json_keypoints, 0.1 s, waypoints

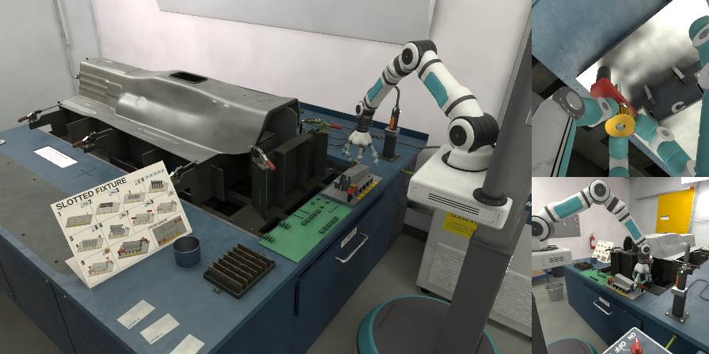R 567 -267 87, 1 10 -99, 3 99 10, 20, tips 0 -17 145, 89 -29 145, 13 12 145, -12 14 146, -89 -29 145. Base. Camera -166 1357 996, 54 -68 -50, -78 -62 0
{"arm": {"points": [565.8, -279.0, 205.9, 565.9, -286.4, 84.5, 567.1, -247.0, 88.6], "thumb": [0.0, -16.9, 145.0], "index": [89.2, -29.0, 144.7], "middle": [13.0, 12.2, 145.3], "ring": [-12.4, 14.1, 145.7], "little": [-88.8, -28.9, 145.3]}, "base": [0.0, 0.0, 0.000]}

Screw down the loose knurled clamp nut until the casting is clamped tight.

{"arm": {"points": [560.8, -276.5, 206.7, 560.3, -276.7, 86.1, 573.8, -255.7, 88.6], "thumb": [2.0, 9.3, 127.0], "index": [88.9, -28.8, 144.9], "middle": [-12.6, 0.3, 128.3], "ring": [-0.1, -11.6, 126.1], "little": [-88.5, -28.8, 145.4]}, "base": [0.1, -0.1, 0.000]}
